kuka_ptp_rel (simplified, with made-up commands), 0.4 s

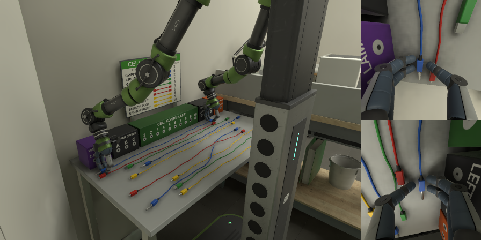R joints 9 11 58 -8 -100 -9, 450 -294 819, 14 -4 -99, 99 3 13, 22, tips 0 -20 145, 12 19 147, -12 19 147. L joints 30 24 38 -19 -93 -24, 433 467 818, 7 5 -100, -100 -1 -7, 22, tips 0 20 145, 12 -19 146, -12 -19 146. Torso joints 826. Base. Camera -429 838 1397, 66 -65 -38, -70 -71 -2

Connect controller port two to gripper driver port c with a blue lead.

R: PTP_REL {A1 -0.12, A2 0.12, A3 -0.32, A4 0.05, A5 0.17, A6 0.14}
R: GRIP(9.6)
R: SET_thumb({thumb_x 0.0, thumb_y 4.8, thumb_z 0.2})
R: SET_index({index_x 0.0, index_y -5.7, index_z 0.0})
R: SET_middle({middle_x 0.0, middle_y -5.5, middle_z 0.0})
L: PTP_REL {A1 0.00, A2 0.10, A3 -0.17, A4 0.00, A5 0.05, A6 0.01}
L: GRIP(9.5)
L: SET_thumb({thumb_x 0.0, thumb_y -3.7, thumb_z 0.1})
L: SET_index({index_x 0.0, index_y 4.6, index_z 0.0})
L: SET_middle({middle_x 0.0, middle_y 4.6, middle_z 0.0})
